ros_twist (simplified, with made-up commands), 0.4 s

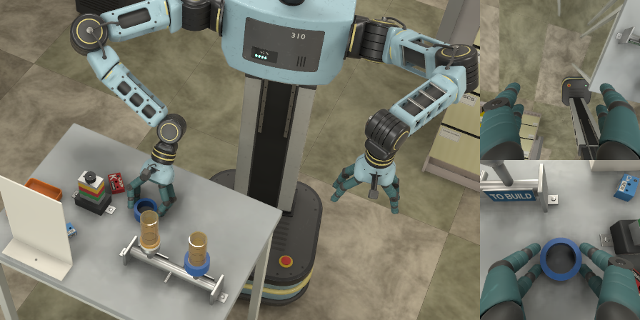R 465 -262 26, 57 -15 -81, -26 -97 0, 56, tips 18 -36 131, 19 36 131, -19 37 131, -19 -37 131. L 522 253 325, 0 0 -100, 0 -100 0, 112, tips 19 66 131, 19 -66 131, -19 -66 131, -19 66 131. Base. Camera 1599 89 1720, -62 -7 -78, -19 98 7

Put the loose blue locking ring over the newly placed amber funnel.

right_twist: {linear: {x: 0.000, y: 0.000, z: 0.000}, angular: {x: 0.00, y: 0.00, z: 0.00}}
right_gripper: {position: 0.050}
right_thumb: {thumb_x: 0.000, thumb_y: 0.003, thumb_z: 0.000}
right_index: {index_x: 0.000, index_y: -0.002, index_z: 0.000}
right_middle: {middle_x: 0.000, middle_y: -0.014, middle_z: 0.000}
right_ring: {ring_x: 0.000, ring_y: 0.014, ring_z: 0.000}
left_twist: {linear: {x: 0.000, y: 0.000, z: 0.000}, angular: {x: 0.00, y: 0.00, z: 0.00}}
left_gripper: {position: 0.112}
left_thumb: {thumb_x: 0.000, thumb_y: 0.000, thumb_z: 0.000}
left_index: {index_x: 0.000, index_y: 0.000, index_z: 0.000}
left_middle: {middle_x: 0.000, middle_y: 0.000, middle_z: 0.000}
left_ring: {ring_x: 0.000, ring_y: 0.000, ring_z: 0.000}
cmd_vel: {linear: {x: 0.000, y: 0.000}, angular: {z: 0.000}}
